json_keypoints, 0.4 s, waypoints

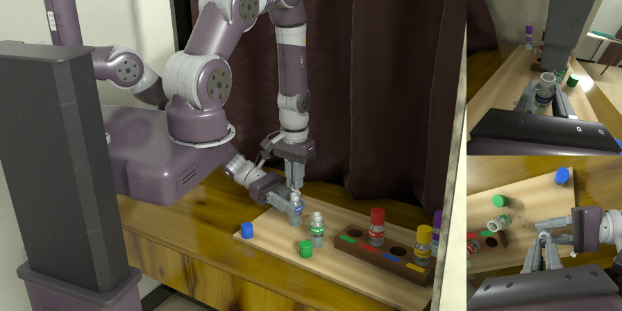R 365 -260 136, -1 0 -100, 26 97 0, 12. L 364 -263 67, -25 -93 -26, -97 25 0, 33. Base. Camera -734 -704 770, 79 44 -42, 46 -88 -6
{"right": {"points": [366.3, -260.4, 256.3, 361.3, -275.6, 136.3, 369.6, -245.0, 136.3]}, "left": {"points": [393.5, -151.0, 98.6, 338.2, -256.1, 66.9, 389.8, -269.7, 66.7]}, "base": [0.0, 0.0, 0.000]}

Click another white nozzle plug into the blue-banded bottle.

{"right": {"points": [366.3, -260.1, 240.6, 361.5, -274.0, 120.6, 369.1, -245.8, 120.5]}, "left": {"points": [393.5, -151.1, 98.5, 339.2, -256.4, 66.7, 388.9, -269.5, 66.5]}}
